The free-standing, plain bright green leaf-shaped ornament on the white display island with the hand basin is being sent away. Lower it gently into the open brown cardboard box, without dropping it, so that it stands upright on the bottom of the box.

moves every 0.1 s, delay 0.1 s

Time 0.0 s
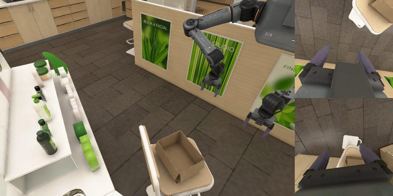C541 R607694484500600500572500431094e572601543 L648693401500600500427500569094e726657443

hold
B499499500
B498497502
B496494504
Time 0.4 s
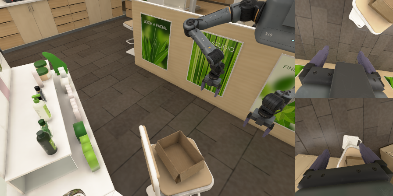C541 R607694484500600500572500431094e572601543 L648693401500600500427500569094e726657443

B494490506
B492487507
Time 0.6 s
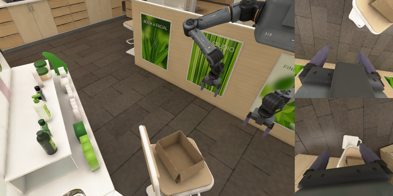C541 R607694485500600500573500432094e571601545 L649693402500600500427500568094e726657446

B490484509
B488481511
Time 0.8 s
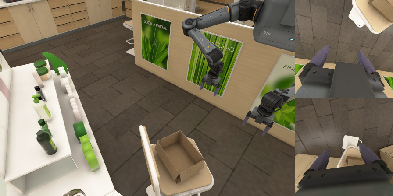C541 R606694488500600500574500432094e569601547 L649693405500600500426500567094e725657451

B487478512
B485474514
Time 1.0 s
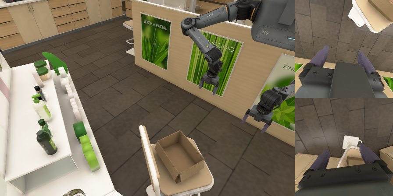C541 R605694491500600500575500434094e567602550 L649693409500600500425500566094e725657457

B483471516
B481469517
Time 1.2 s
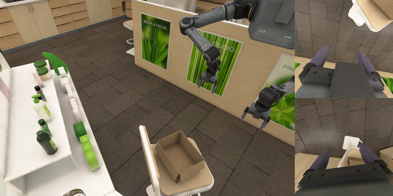C541 R604694495500600500576500436094e564601554 L649693415500600500423500564094e724657464

B480467519
B478464521
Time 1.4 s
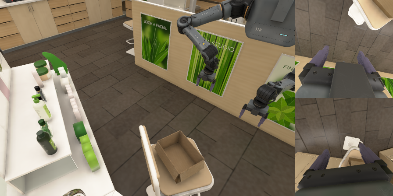C541 R602694501500600500578500438094e560601558 L650693421500600500422500562094e723657473

B477461522
B475458523
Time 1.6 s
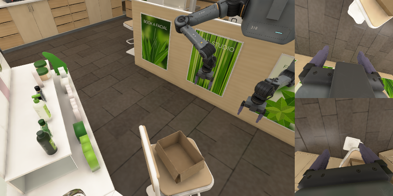C541 R600694505500600500580500440094e558602560 L650693427500600500420500560094e722657478

B474455524
B473453526
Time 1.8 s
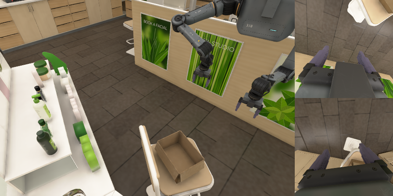C541 R597694512500600500582500443094e553602565 L650693435500600500418500557094e720657489

B471451527
B470450528
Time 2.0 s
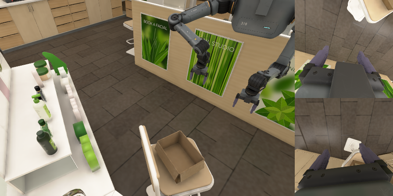C541 R592694521500600500585500447094e544601574 L649693447500600500415500553094e716657508

B469448530
B468445531
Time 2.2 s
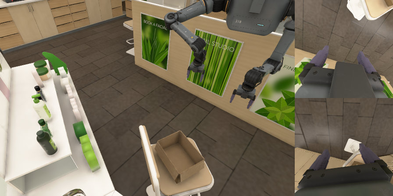C541 R588694529500600500587500451094e538602579 L648693458500600500413500549094e712657522

B467443531
B466442532
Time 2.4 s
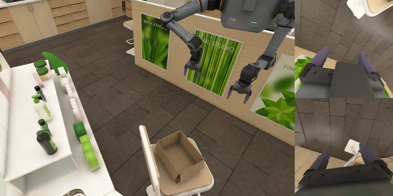C541 R583694537500600500589500455094e530602585 L646693469500600500411500545094e707657536

B466441533
B465440534
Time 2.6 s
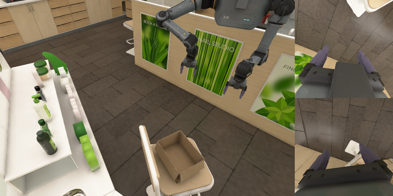C541 R577694546500600500591500459094e522601591 L644693481500600500409500540094e701657551

B465439534
B464438534
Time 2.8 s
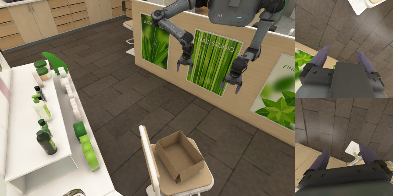C541 R573694552500600500593500463094e517602593 L642693490500600500407500537094e698657558

B463437535
B463436536
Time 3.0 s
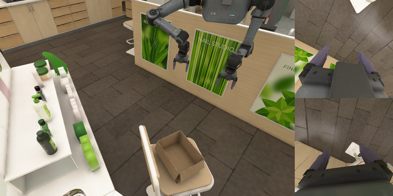C541 R564694562500600500595500469094e504601601 L637693505500600500405500530094e686657581

B463435536
B463435536
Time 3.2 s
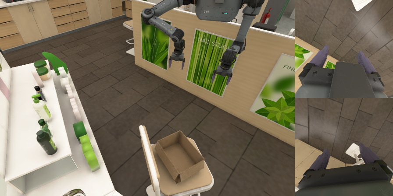C541 R556694570500600500597500475094e494602606 L632693517500600500403500525094e677657596

B463436536
B462436535
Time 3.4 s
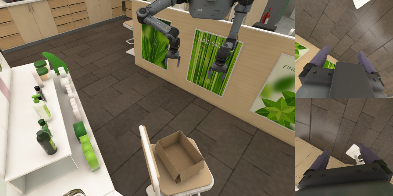C541 R550694576500600500598500479094e489601608 L628693526500600500402500521094e672657603

B462436535
B463436536
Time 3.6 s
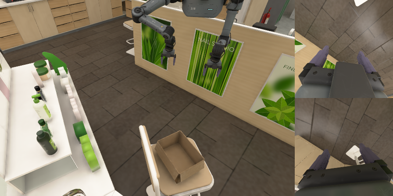C541 R539694585500600500599500486094e474601614 L621693541500600500401500514094e657657624

B464437535
B464437535
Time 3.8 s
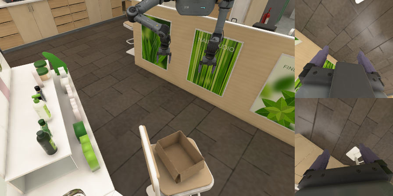C541 R530694592500600500600500491094e463601617 L614693552500600500400500509094e646657637

B464438534
B465440533
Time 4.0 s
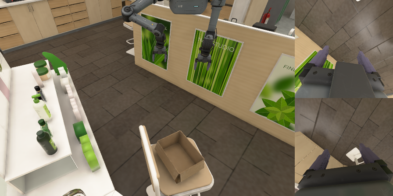C541 R521694598500600500600500497094e453601619 L607693562500600500400500503094e634657649

B466441533
B466442532
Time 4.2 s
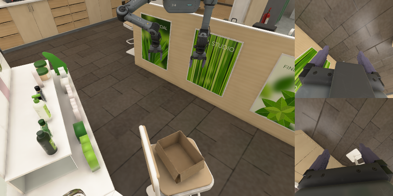C541 R512694603500600500600500502094e443601621 L600693572500600500400500498094e622657660

B467444531
B468446531
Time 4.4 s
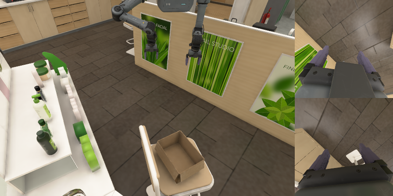C541 R503694608500600500600500507094e434601622 L592693581500600500400500493094e611657670

B469447530
B470449528
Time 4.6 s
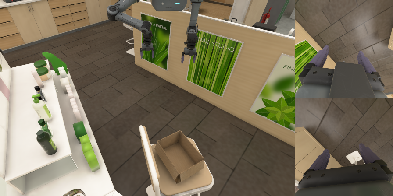C541 R495694612500600500599500511094e425601622 L585693590500600500401500488094e599657679

B471451527
B473453526
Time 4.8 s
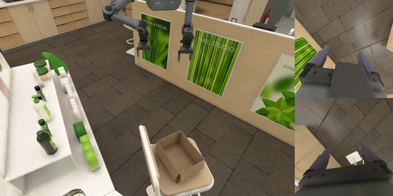C541 R487694615500600500599500516094e416601623 L578693597500600500401500484094e588657686

B474456525
B475458523
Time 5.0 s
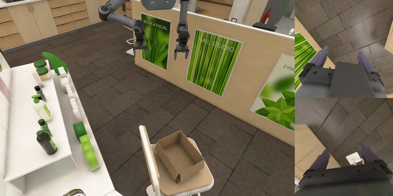C541 R479694618500600500598500520094e409601623 L571693603500600500402500480094e578657693

B476461522
B478463521
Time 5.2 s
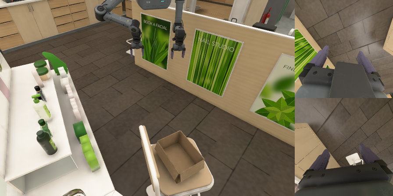C541 R472694620500600500597500523094e402601622 L565693609500600500403500477094e569657698

B480466519
B481469517
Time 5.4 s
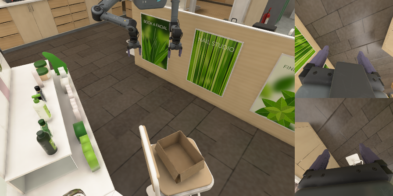C541 R466694622500600500597500526094e396601622 L559693613500600500404500474094e561657703

B483472516
B485475515
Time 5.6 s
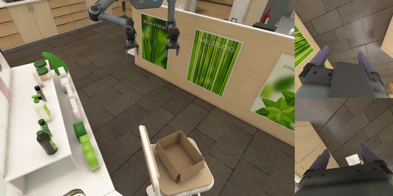C541 R461694623500600500596500529094e391601621 L554693617500600500404500471094e554657706

B487478513
B488481510
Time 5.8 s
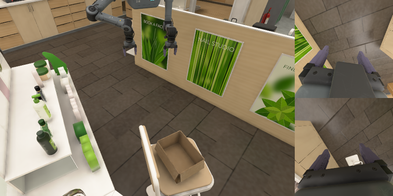C541 R457694624500600500595500531094e387601621 L550693620500600500405500469094e548657709

B490484509
B492487507
